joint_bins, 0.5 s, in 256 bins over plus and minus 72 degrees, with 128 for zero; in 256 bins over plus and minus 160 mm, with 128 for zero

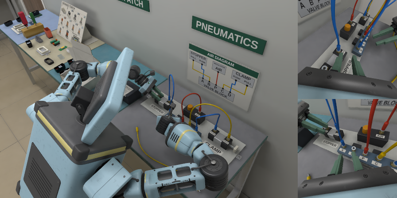R joints 133 44 -103 128 44 -52 67, 538 -71 91, 63 44 -63, 58 -81 1, 27. L joints 126 43 -94 96 112 -41 -27, 609 78 102, 26 -72 -64, -94 -34 0, 27. Torso joints 304. Base. Camera -73 -647 1035, 46 56 -69, 73 -68 -7

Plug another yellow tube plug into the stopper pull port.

148 143 121 129 186 125 77 63 143 119 122 132 128 97 130 63 126 128 128 128
